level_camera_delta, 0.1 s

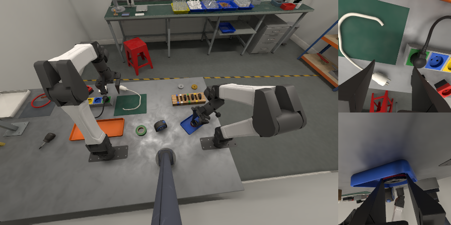R 160 612 297, -64 71 -30, 40 -2 -92, 45. L -348 529 457, -2 100 1, -99 -2 -10, 75. Camera 630, 0 86 51, 100 0 0

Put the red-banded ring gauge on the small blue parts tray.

R500500500500500501489 L500500500
